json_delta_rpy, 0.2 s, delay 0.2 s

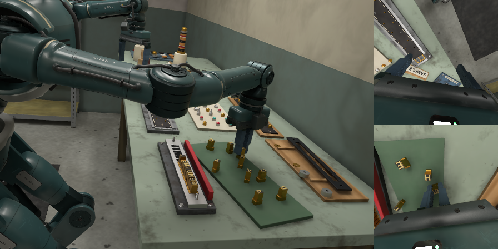R 599 -138 835, -1 0 -100, 92 39 -1, 14. L 329 399 934, -1 0 -100, -70 71 0, 110. Base. Camera 237 -886 1201, 24 90 -36, 97 -20 14

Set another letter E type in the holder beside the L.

{"right": {"position": {"x": -3.6, "y": -0.6, "z": 15.4}, "rotation": {"roll": 0.0, "pitch": -0.2, "yaw": -0.5}, "grip": 0.08}}
